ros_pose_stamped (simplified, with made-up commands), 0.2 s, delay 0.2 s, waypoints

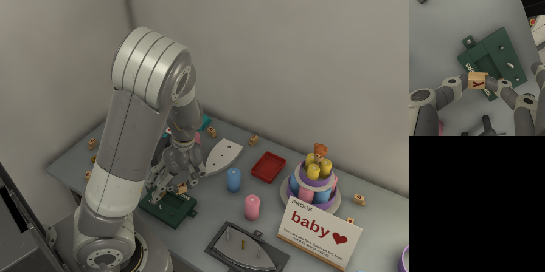R 349 147 88, -12 4 -99, -93 33 12, 22, tips 0 -24 175, 30 95 176, 0 21 178, -30 95 176. Base. Camera -18 -474 996, 43 57 -70, 77 -64 -5
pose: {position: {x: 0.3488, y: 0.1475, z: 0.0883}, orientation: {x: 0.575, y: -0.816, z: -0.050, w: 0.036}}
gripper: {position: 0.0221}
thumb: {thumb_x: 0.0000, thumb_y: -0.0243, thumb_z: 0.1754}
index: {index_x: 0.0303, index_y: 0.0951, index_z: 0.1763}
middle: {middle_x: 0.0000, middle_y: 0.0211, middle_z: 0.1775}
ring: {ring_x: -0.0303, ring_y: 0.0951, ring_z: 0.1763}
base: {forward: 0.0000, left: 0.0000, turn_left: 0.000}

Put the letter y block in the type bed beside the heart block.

pose: {position: {x: 0.3230, y: 0.1817, z: 0.0885}, orientation: {x: 0.755, y: -0.651, z: -0.051, w: 0.058}}
gripper: {position: 0.0078}
thumb: {thumb_x: 0.0000, thumb_y: -0.0115, thumb_z: 0.1709}
index: {index_x: 0.0303, index_y: 0.0943, index_z: 0.1767}
middle: {middle_x: 0.0000, middle_y: 0.0007, middle_z: 0.1694}
ring: {ring_x: -0.0303, ring_y: 0.0943, ring_z: 0.1767}
